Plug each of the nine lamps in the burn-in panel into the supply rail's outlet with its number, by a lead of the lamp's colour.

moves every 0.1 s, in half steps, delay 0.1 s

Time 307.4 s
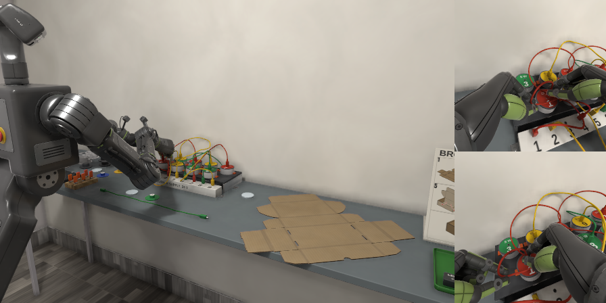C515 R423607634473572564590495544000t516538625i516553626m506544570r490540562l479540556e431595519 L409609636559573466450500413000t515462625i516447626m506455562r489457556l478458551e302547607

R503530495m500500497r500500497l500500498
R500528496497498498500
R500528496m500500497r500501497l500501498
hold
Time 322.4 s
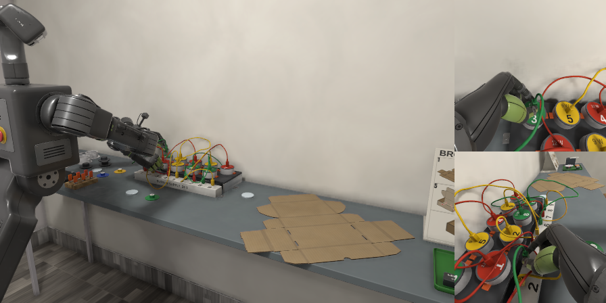C515 R422617615534574558587499450001t515535625i517557626m507545563r490543556l478542551e427574539 L423608657566573484475502403001t515464624i516442626m507455563r490457556l478458551e320559603

hold
hold
R502500497 L500500496
L503500492
R502500497 L503498492
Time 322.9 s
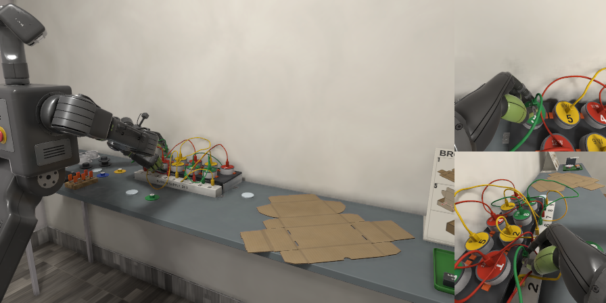C515 R422617615534574558587499451001t515535625i517557626m507544564r490543557l478542551e427574539 L423608657566574484475502403001t515464624i516442626m507455563r490457556l478458551e320559603

hold
hold
hold
R500506496503500499500 L500506496499500497500
R501512494 L499512494499500494500
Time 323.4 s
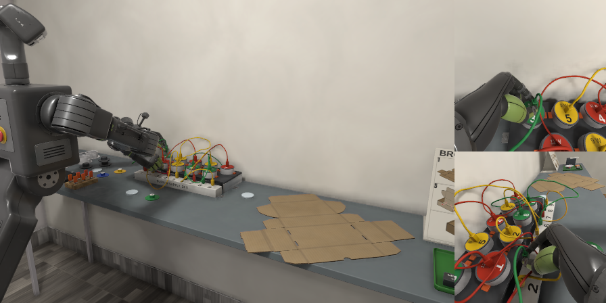C515 R422617615534574558587499451001t515535625i517557626m507544564r490543557l478542551e427574539 L423607657566574484475502403001t515464624i516442626m507455563r490457556l478458551e320559603

R501516494503500499500 L499514494
R500514496 L500512496
R499512497 L501512494
R499512497 L500512496
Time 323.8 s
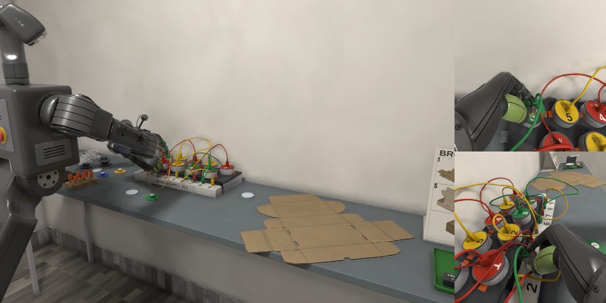C515 R422620614534573560587499451001t515534625i517557626m507544564r490543557l478542551e427575538 L423610657568572484475502403001t515464624i516442626m507455563r490457556l478458551e320561603

hold
R501506498t501511497i502488496 Lt502490497i501510497
Rt501513496i502486495m500501499r499500499 Lt502489497i502512496
Rt501515495i502485494 Lt502487496i502513495m500500499
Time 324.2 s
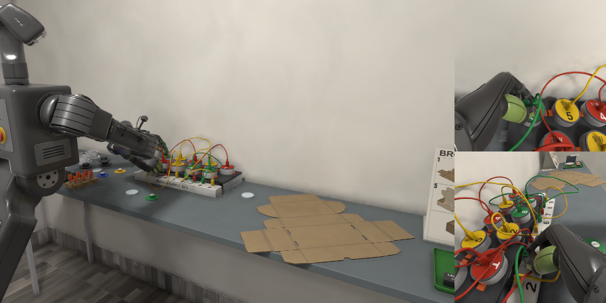C515 R422621614534572560587499451001t515534625i517556626m507544564r490543557l478542551e427576538 L423611656568572484475502403001t515464624i516442626m507455563r490457556l478458551e320561603

Rt501519493i502481492 Lt502483494i503517493
R500506500495498497500t502528488i504472486 L502506497499502506500t503475490i504525489m499500500
R501508503489496491500t503530487i506470485 L502508497498504511500t504471487i505529486
R501516503489492491500e489504503 L500516496503508507500
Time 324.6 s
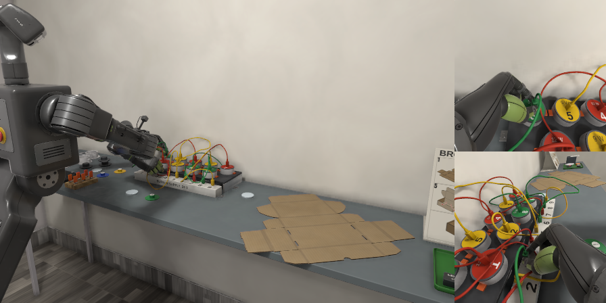C515 R422621614535573559587498451000t515535624i516556626m507545563r489543556l478542551e426576538 L423611656567572483475501403000t516463624i517443625m507455563r490457556l478458551e321561602

R500524500491488492500e493514496 L499526494506512501500
R502530501492488490500e495514492 L498536492509514501500
R503534502494488491500e496512495 L500540493510512499500
R503532499493492496500e499510494 L500538496
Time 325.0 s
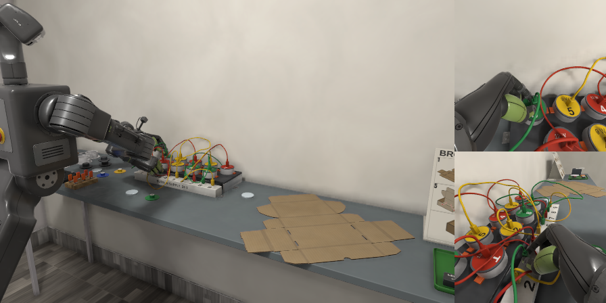C515 R422622615537573558590488458000t516535624i516556626m507545563r489543556l478542551e424577538 L423612656565574482467506406000t517463624i516443625m506455563r490457556l478458551e322562602

R504528500496498502500 L502534497
R504518500501508510500 L505522496490494508500e506480506
R506508499505516515500 L507510497482486510500
R503502499503512511500 L504508498486488508500
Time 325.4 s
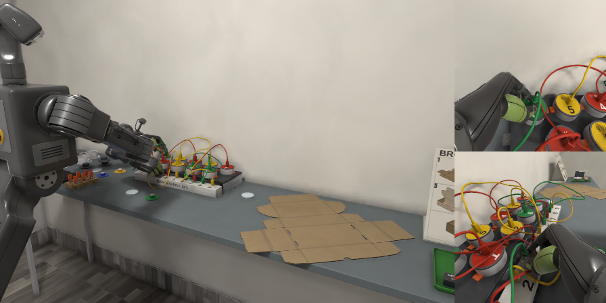C515 R422623615536573558590488458000t517536624i516556626m507545563r489543556l478542551e424579537 L423612656566573482467506406000t517463624i516442625m506455563r490457556l478458551e322562602

R503504499
R502504497502502501500
hold
hold
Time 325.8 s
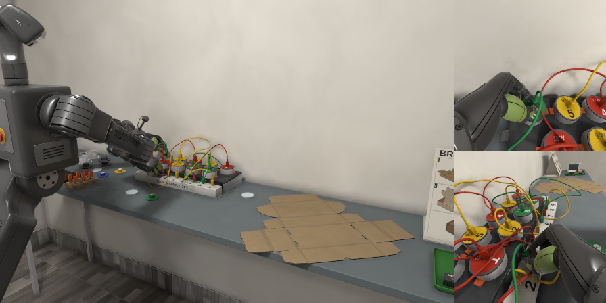C515 R422622615536574557588493453000t516536624i516556626m507545563r489543556l478542551e424579537 L423612657565574481472500404000t517463624i516442626m506455563r490457556l478458551e322560602

hold
R501508498502498497500
R501510498503494495500t503533484i507466481
R501516498500490493500t503534484
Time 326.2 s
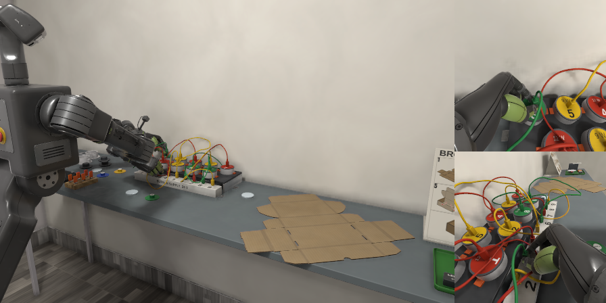C515 R422622615536573558588493454000t516536624i516556626m507545563r489543556l478542551e424579537 L423612657565574481472500404000t517463624i516442626m506455563r490457556l478458551e322560603

R502522501495488490500i507465481
R502528501493486489500e496514491
R502534501492486490500e494522487
Re495514492
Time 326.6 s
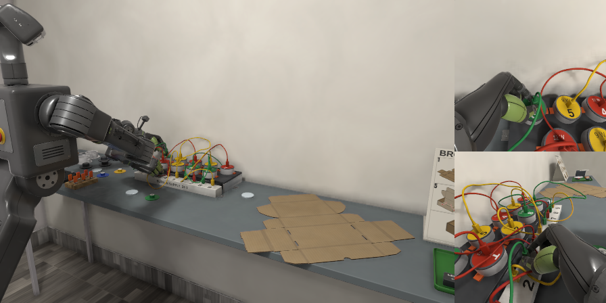C515 R422623615537571560591485461000t517537624i516557626m507545563r489543556l478542551e424581536 L423612656565574481472500404000t517462624i516442626m506455563r490457556l478458551e322560602

L504512498499500502500
R506516501501508510500
R506504499507518519500
R504502500505516515500
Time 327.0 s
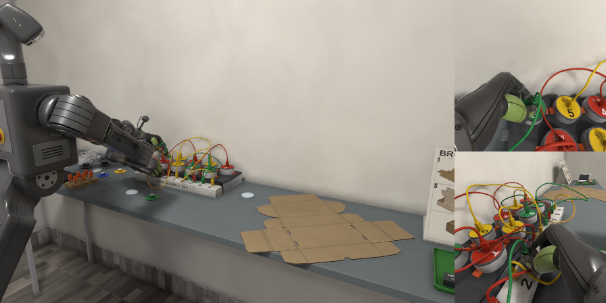C515 R421623615537571561591485462000t518538624i516558627m507545563r489543556l478542551e424582535 L423612656565574482473500404000t516462624i516442626m506455563r490457556l478458551e323560602

Rt503533484i507463480
hold
hold
R501502498t503530486i507466482m500499501r500500501 L502504497500500500500t501485495i502516494
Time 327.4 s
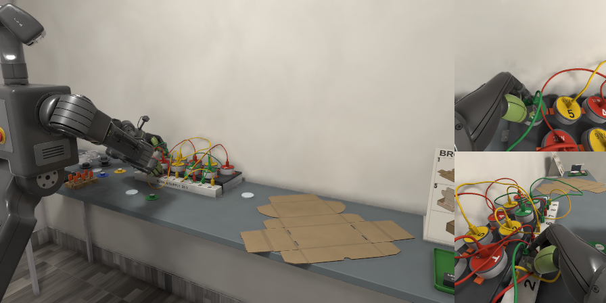C515 R422623615536572560589492456000t516538624i516557627m507545563r489543556l478542551e423582535 L423612657565574481472500404000t517463624i516442626m506455563r490457556l478458551e323560602

R500498500t501516494i503481492m500499505r501498503l500500502 L504496498t501500500i500501500
R500498500t500499499i500500498m500499508r500499505l501497505 L504494498t500502500i500498500
Rt500493500i500506499m500499509r500499505l501497507 L504494498t500504500i500496500
Rt500492500i499507499r500499504l501498506 L501488498t500505499i500495499m500500502r500501502l500501501
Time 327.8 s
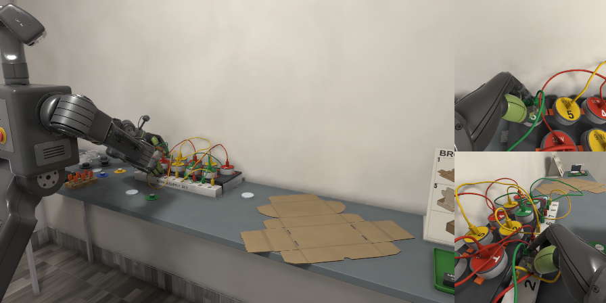C515 R422623615536572559589492456000t515537624i516558626m507544567r490541559l478541553e423582535 L424611657565574481472500404002t517465624i516441626m506455563r490457556l478458551e322559603

Rt500492500i499506499m500499504r500500502 L501480498t499505500i499495500m500503504r500502504l501502505
R499500497501500498500t500496501i500503500m499500502r500500502 L499482497i499497500m500501504r500501503l500501503
Rr500500502l500500501 L500488496m500501507r500501506l501501505
Ri500499501r500500502 L500494496t499500500l500501504
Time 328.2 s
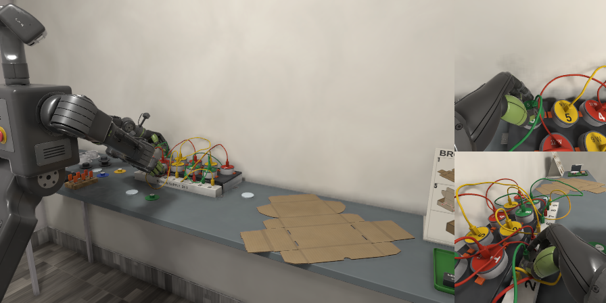C515 R422622615537572560589491456010t515528624i515565625m507543574r490541563l479539559e423582535 L424608657565574481472500404009t516470624i515436626m506457567r490459560l478460555e322557603

Rr500500502 Li500501500m500500505r500501505
Rt500501500 Lr500500502l500501502
Rr500499501 Lm500500502r500500502l501500501
Lt500496500i501506500m500500502l501500501
L502500497
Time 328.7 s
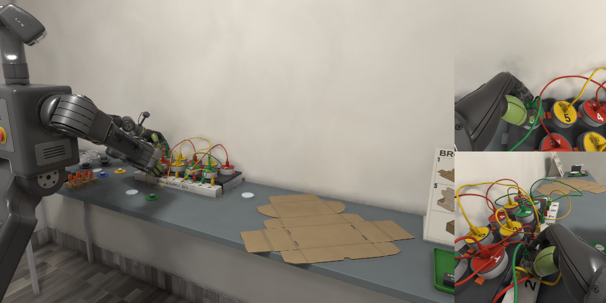C515 R422622615537571560589491456009t515529625i515564626m506543574r490541566l478539559e423582535 L424607657565574481472500404009t515470624i515436626m506457573r490460565l478461559e322557603

L505500496t500496500i501506500
Lt500496500i501506500
Li500506500
Lt499496500i500506499
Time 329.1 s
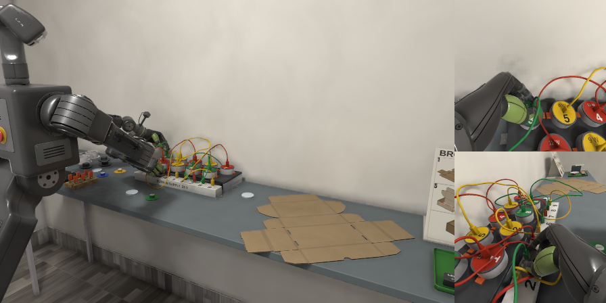C515 R421622615537571560589491456009t515529625i515564626m506543574r490540566l478539559e423582535 L425607657565574481472500404001t515466624i516442626m506457574r490459566l479461559e322557603

Lt500499500i500503499
L495504497t500494498i501507497m500500499r500500499l500500499
L493506496503502499500t501488495i502512495m500500497r500500497l500500497
L493512496506506499500t502484494i503515494
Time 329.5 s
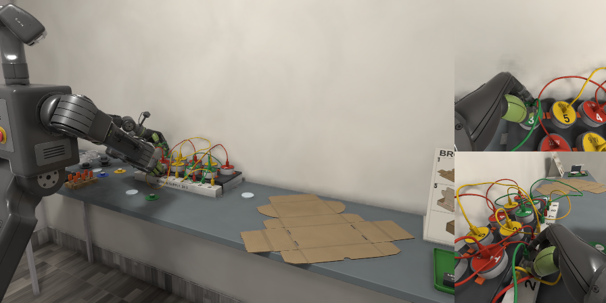C515 R421622615537571560589491456009t515529625i515564626m506543574r490540566l478539559e423582535 L424607657565574481472500404000t515465625i516446626m506457574r490459566l479461559e322557603

L495518497508510498500t501483494i503517493m500500497r500500497l501500497
R501502498 L495526497510512499500m500500497r500500497l501499498
L495530497510510499500m500500497l501499498
L496532495m500500497r500500497l500499498
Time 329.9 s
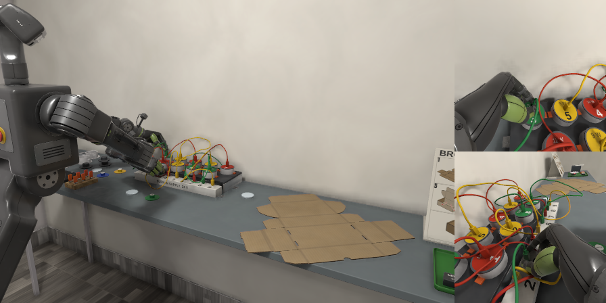C515 R421622615537571560589491456009t515529625i515564626m506543574r490540566l478539559e423582535 L423608657566573482466506406000t517464624i517448625m506457570r490460562l479461556e321559603

hold
L499530494500502504500m500500497r500499497l500500498
hold
Lm500500497r500499498l500499498
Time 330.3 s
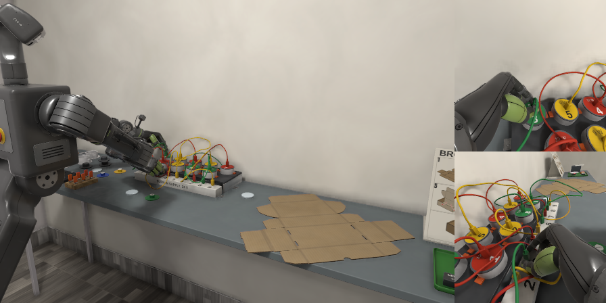C515 R421622615537571560589491456009t515529625i515564626m506543574r490540566l478539559e423582535 L423608657566573482465510407000t518464624i517448625m506457567r490459559l479460554e320561603

Lt499481493i503518492m500500497r500499498
L501530494t499480492i503520491m500499498
L504534493502504504500m500499498r500499499l500499499
L503540492505506503500m500499499r499499499
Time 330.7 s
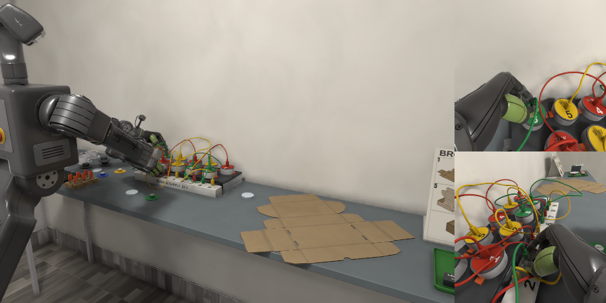C515 R421622615537571560589491456009t515529625i515564626m506543574r490540566l478539559e423582535 L423608657566573482464510407000t519464624i518448625m506456564r490458557l478459552e320561603

L500548493507508504500m500499499
L495554492507512504500t498481493i502521490
L494554494508512503500
hold
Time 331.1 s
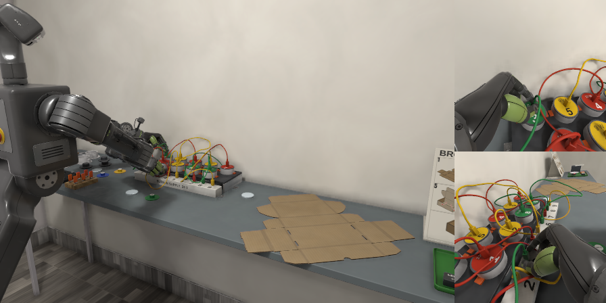C515 R421622614537571560589491456009t515529625i515564626m506543574r490540566l478539559e423582535 L423609657567572482459517410000t521463623i518447626m506455563r489457556l478458551e321565601

L495554492
hold
hold
hold
L500540493491494511500
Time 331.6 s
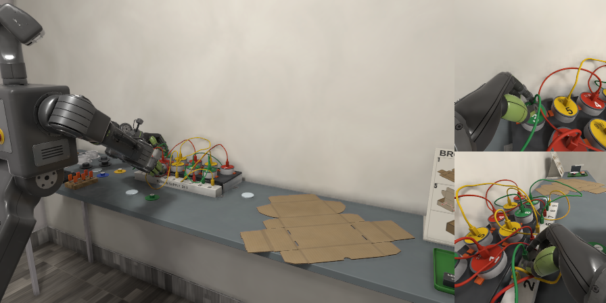C515 R421622614537571560589491456009t515529625i515564626m506543574r490540566l478539559e423582535 L423609657568572483458519411000t521462623i518447626m506455562r489457556l478458551e321567600

L501528494483486513500e508454514
L503516495481482512500e510446514
L503506495482482510500
Rt500501500 L503506495489488507500
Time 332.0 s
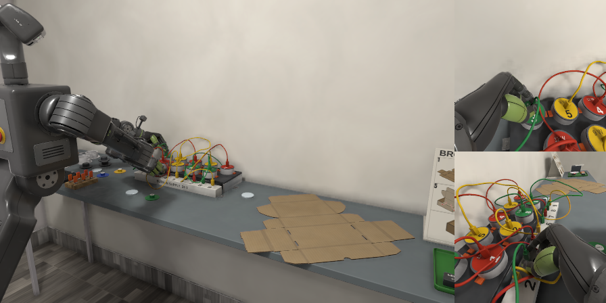C515 R422622615537571560589491456009t515529625i515564626m506543574r490540566l478539559e423582535 L424609657566573482466507406000t518463624i518447625m506455562r489457556l478458551e322559603

hold
hold
hold
R496490491 L500502496
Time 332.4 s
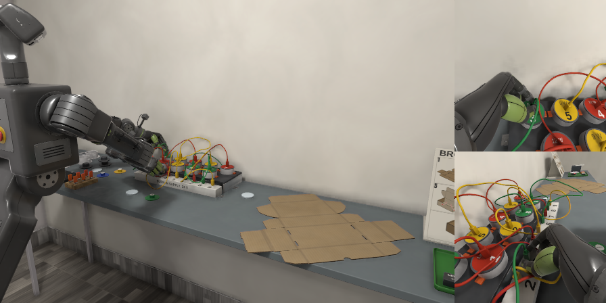C515 R421622615537571560589491456008t515530625i515564626m506543574r490540566l478539559e423582535 L424609657565574481470503405000t517463624i517447625m506455562r489457556l478458551e322556603

R491478485 L500498496500500500500t500486495i502513494m500500502r500500502l500501501
R483462482496492500500 L502496497t498498499i499500499m500502507r500501503l501501503
R477448481489484498500e532468509 L499496497t498506500i498490500m500503509r501502508l501502507
R472436485485476498500e546416529 L494486499t498507500i498488500m500502508r500501505l501502506
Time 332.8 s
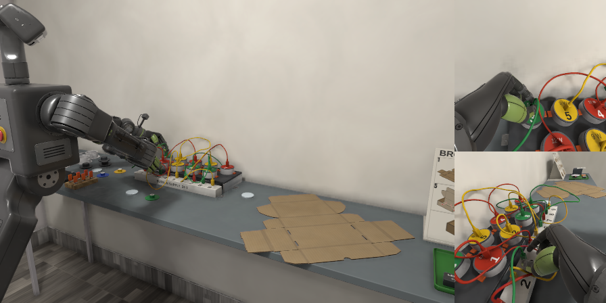C515 R419616612534573559591490460008t515530625i515564626m506543574r490540566l478539559e425581535 L424609657565574481470502405000t516464624i517446625m506456567r490458558l478459553e322556603

R471432486480472497500e546386536 L486476500502500501500t499507500i498489500m500501504
R478436482479472496500e539396524 L478462498502500504500t500504500i499495500m500500502r500500502l500501503
R487446475479470496500e538422507 L472448492504502509500t500501500i499499500m500499502r500500502l500500502
R497456470479470496500e543444492 L468428483506504513500i500501500r500500502
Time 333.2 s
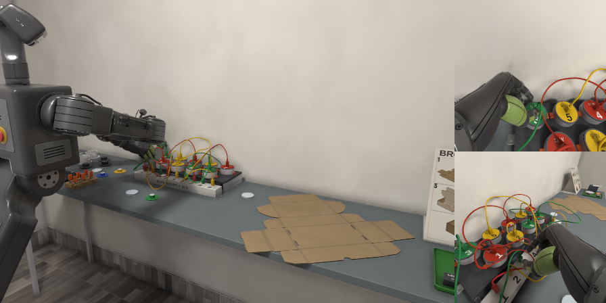C515 R413602608525580555597483481008t515530625i515564626m506543574r490540566l478539559e434563540 L420602657563575482470503405009t515471624i515435625m506458573r490459564l478461559e318552605

R510466461479470496500e552446481 L465418476507504519500r500500502
R524478454479470496500e561446470 L454426469508504521500
R533488447480470497500e566454459 L438442459508506524500r500501501
R538494443480470497500 L427468454510506525500
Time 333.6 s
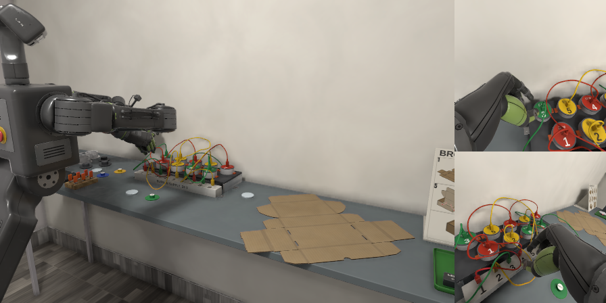C515 R416595599516588546597479508008t515530625i515564626m506543574r490540566l478539559e445552536 L410586652551585485466504406009t515471624i515436625m506457574r490459566l478461560e308539607

R544496440479468496500 L423488449508506524500
R545498439479468496500 L420504447507506523500e437470491
R545500439480470497500 L419514449508506521500e436474488
R544500440482470496500 L419520449508506521500e442482487
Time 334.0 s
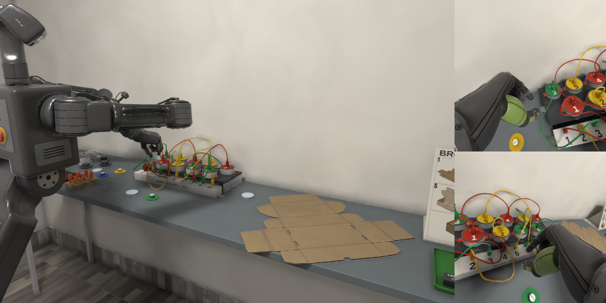C515 R425595586509594534592479534008t515530625i515564626m506543574r490540566l478539559e460545523 L392584642535593490462504408009t515471624i515436625m506457574r490460566l478461560e293531606

R544500440482470496500 L419520449506506520500e441488484
R544500440480470497500 L420520450506506520500e442492483
R544500440479470496500 L419520449507506523500e448494481
R544500440479470496500 L420518450508506521500e447492479
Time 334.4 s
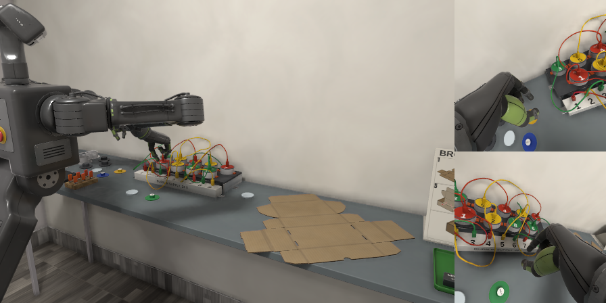C515 R435595573505598521580483557008t515530625i515564626m506543574r490540566l478539559e472540504 L373587631520598495457504410009t515471624i515436625m506457574r490460566l478461560e279529603

R543500439480470497500e526486398 L419520452508506521500e447494476
R543500439482470496500 L418520451506504520500
R542500441482470496500 L420520450506504520500
R538500446482472496500 L429518455506504520500
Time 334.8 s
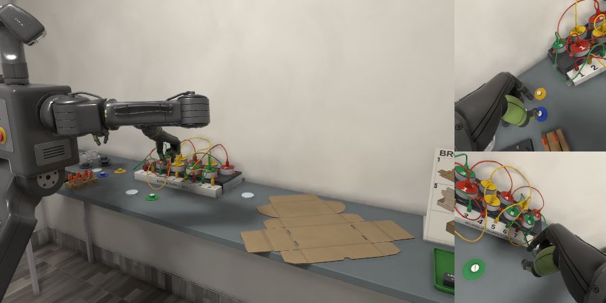C515 R445594559505600507565491576008t515530625i515564626m506543574r490540566l478539559e478537482 L355591621505600500454502411009t515471624i515436625m506457574r490460566l478461560e266529597

R533502455483476497500 L437516461505504518500
R526502467488482497500 L451512472504504512500
R518502476492488497500 L467510482504502509500
R508502486496494500500 L483506489
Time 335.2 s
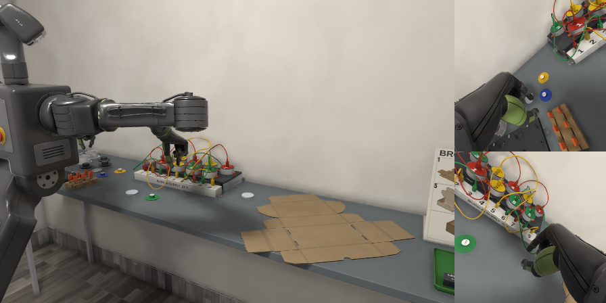C515 R452594550507600497551499586008t515530625i515564626m506543574r490540566l478539559e478536466 L342594614494600505451501413009t515471624i515436625m506457574r490460566l478461560e257532592

hold
hold
hold
L499502497
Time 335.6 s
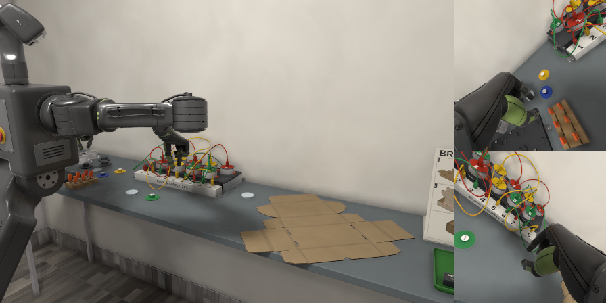C515 R453594549507600496550500587008t515530625i515564626m506543574r490540566l478539559e477536463 L341594613493600505451501413009t515471624i515436625m506457574r490460566l478461560e256532591

hold
R497502498
hold
R498504499
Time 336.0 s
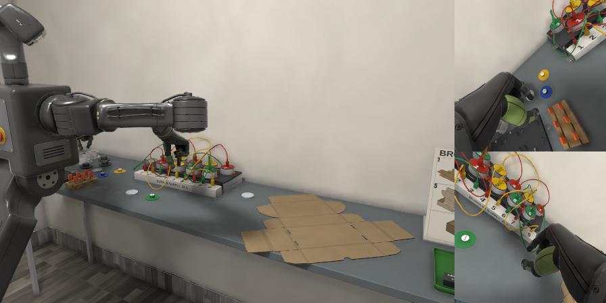C515 R453594549507600496550500587008t515530625i515564626m506543574r490540566l478539559e477536463 L341594613493600505451501413009t515471624i515436625m506457574r490460566l478461560e256532591

hold
hold
hold
L520504506496500495500
L545504512491500487500e529486518
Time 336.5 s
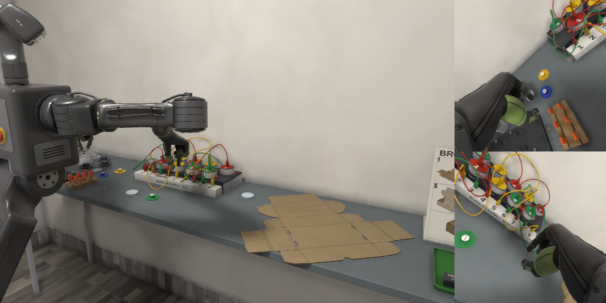C515 R453594549507600496550500587008t515530625i515564626m506543574r490540566l478539559e477536463 L341594613493600505451501413009t515471624i515436625m506457574r490460566l478461560e256532591

L568506519489500479500e539484524
L584506524487500475500
L593506525485500472500
L595508526483500471500
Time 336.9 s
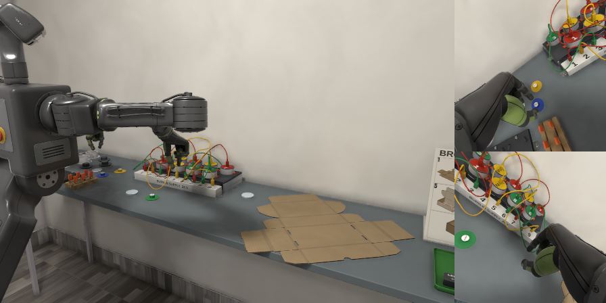C515 R453594549507600496550500587008t515530625i515564626m506543574r490540566l478539559e477536464 L355595617506600496451500413009t515471624i515436625m506457574r490460566l478461560e265531597

L593508525485500472500
L593510525486500470500
L593518525484500469500
L587530526484500469500e555528518
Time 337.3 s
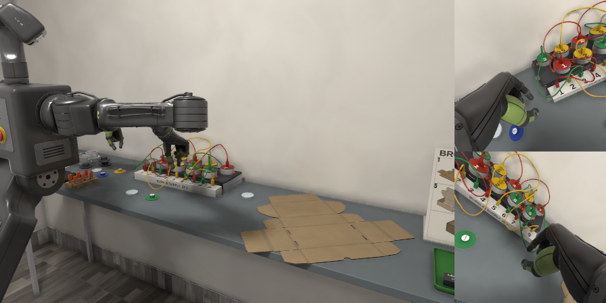C515 R453594549507600496550500587008t515530625i515564626m506543574r490540566l478539559e477536463 L377596622527595484451499413009t515471624i515436625m506457574r490460566l478461560e277534603

Re499498502 L577550524484500469500e551538513
L564566519484500469500e544552509
Re499490502 L549574512485500472500
L535574505489500476500
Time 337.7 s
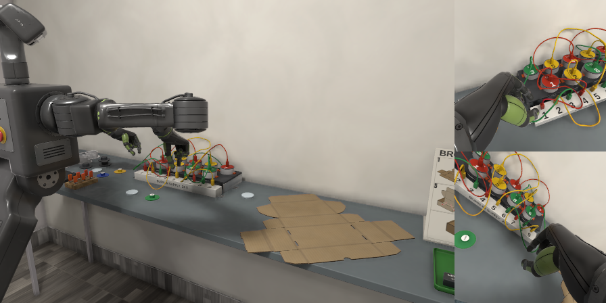C515 R453594549507600496550500587008t515530625i515564626m506543574r490540566l478539559e477537463 L396605627548583472450499413009t515471624i515436625m506457574r490460566l478461560e289544606

L525556497493500481500
L517540492494498487500
L506520494
L499506497
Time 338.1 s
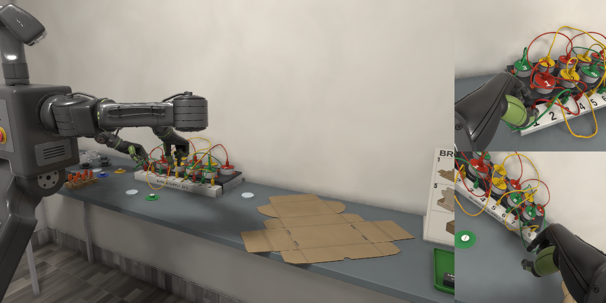C515 R453594549507600496550500587008t515530625i515564626m506543574r490540566l478539559e477536463 L403617627559574466450500413009t515471624i515436625m506457574r490460566l478461560e294556605

L498500499500500500500
hold
hold
hold
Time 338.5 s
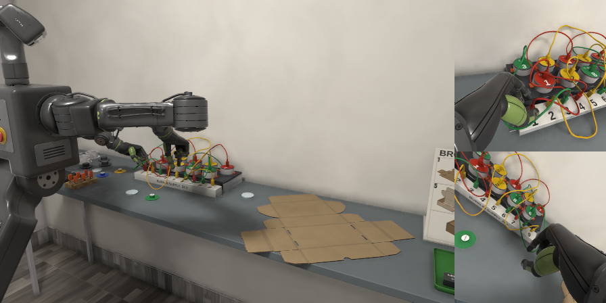C515 R453594549507600496550500587008t515530625i515564626m506543574r490540566l478539559e477536463 L403618627559573466451500413009t515471624i515436625m506457574r490460566l478461560e294556605

hold
L498502499
L497502501
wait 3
Lt500496500i500504500
L499504497
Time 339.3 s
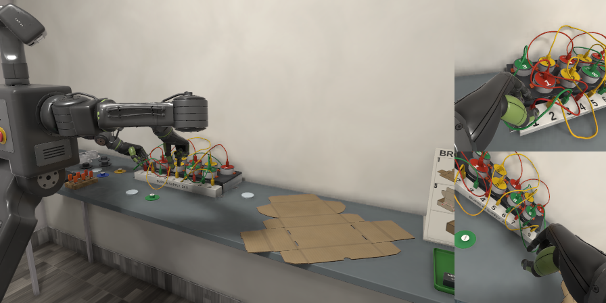C515 R453594549507600496550500587008t515530625i515564626m506543574r490540566l478539559e477536463 L403618627559573466451500413009t515471624i515436625m506457574r490460566l478461560e294556605

Li500504500
Lt500497500i500504500
Lt500497500i500504500
L498502499i501504500
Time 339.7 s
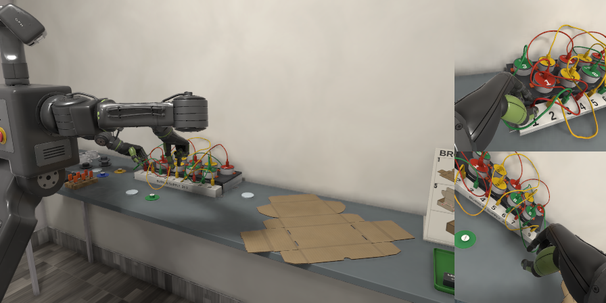C515 R453594549507600496550500587008t515530625i515564626m506543574r490540566l478539559e477536463 L403618627559573466451500413003t515467624i516440625m506457574r490460566l478461560e294556605

L498504499501502498500t500497500i501505500
L498506499504504498500t500501500i501504500
L496512500507508497500i500505500
L494520499508510495500t500497499i500503499
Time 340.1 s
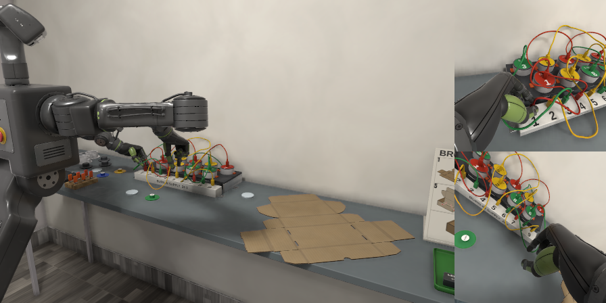C515 R453594549507600496550500587008t515530625i515564626m506543574r490540566l478539559e477536463 L403618627559573466449501414000t515465624i517445626m506457574r490460566l478461560e294557605

L494528499510512495500t499492498i501506497m500500498r500500498l501500498
L492536497512514496500m500500497r500500497
L491538499511512497500t497493498l501500497
L491542499507510500500t497493498m500500497r500499498
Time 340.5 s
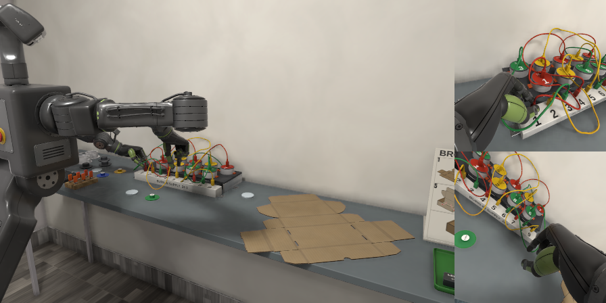C515 R453594549507600496550500587008t515530625i515564626m506543574r490540566l478539559e477536464 L403620627561572466442511419000t519464624i517446625m506457573r490460565l479461558e295556605

L491542499503506502500
L494538499
L495526497494492510500t495492498i501511497m500500499r500499498l500499499
L497514498487484513500
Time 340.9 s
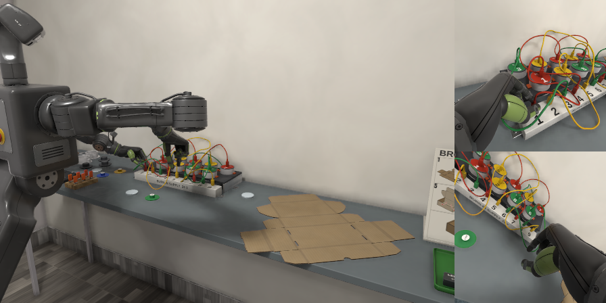C515 R453594548508600496550500587008t515530625i515564626m506543574r490540566l478539559e477536464 L403621627561571466439516423000t522464624i517443626m506456570r490459563l479461557e296556605

L499506497487484513500t495490497i502514495m500500498r500499498l500499498
L499502497489486510500
L499502497t498487496i501513495m500500497r500500498l500500498
L499504497499496502500t497493498i500508497
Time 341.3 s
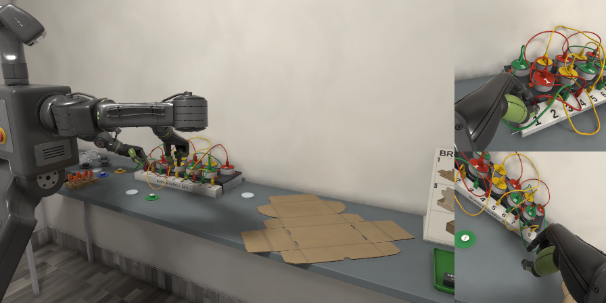C515 R453594549507600496550500587008t515530625i515564626m506543574r490540566l478539559e477536464 L403620627559573466447504416000t519464624i517445625m506456568r490458561l479459555e294557605

L499504497499498502500t497494499i500507498m500499500l501500500
Lt498494498m500500502r500500501l500500501
hold
Lr500500502l500500501
